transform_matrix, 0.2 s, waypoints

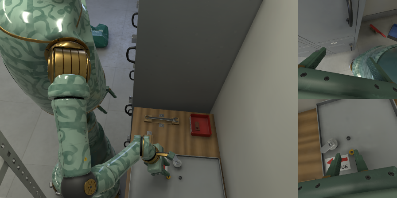R 336 -386 931, 53 -17 -83, -30 -95 0, 34. L 187 193 688, 54 -22 -81, -62 -76 -21, 110. Base. Camera 69 -761 1888, 23 60 -76, 96 -26 9
right matrix: 0.790 -0.300 0.534 0.336 -0.250 -0.954 -0.167 -0.386 0.560 -0.001 -0.829 0.931; gripper: 0.034
left matrix: 0.573 -0.617 0.539 0.187 -0.615 -0.759 -0.215 0.193 0.542 -0.208 -0.815 0.688; gripper: 0.110
base: 0.000 0.000 0.000

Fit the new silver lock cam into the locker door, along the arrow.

right matrix: 0.804 -0.252 0.538 0.342 -0.192 -0.967 -0.166 -0.379 0.562 0.030 -0.826 0.941; gripper: 0.067
left matrix: 0.573 -0.617 0.539 0.187 -0.615 -0.758 -0.215 0.192 0.541 -0.208 -0.815 0.688
